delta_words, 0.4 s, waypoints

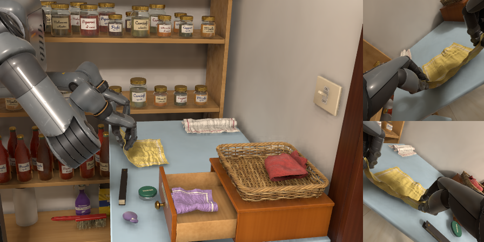R -168 544 1186, 5 99 10, 95 -8 29, 0, tips 16 39 124, 24 50 125, 6 50 126, -13 47 121. L -210 542 1365, 7 100 -3, -98 7 -16, 0, tips 16 -40 124, 24 -51 125, 6 -49 126, -13 -47 121. Base. Camera 630, 1 36 93, 100 -4 0

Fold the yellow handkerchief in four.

R right 38 up 6 away 8 tipnear 4 tipleft 14t502514495i499491497m500494497r500500500 L right 36 up 5 away 8 tipnear 4 cw 2 tipleft 15t501485495i499510496m500505497r500500500 B500500500
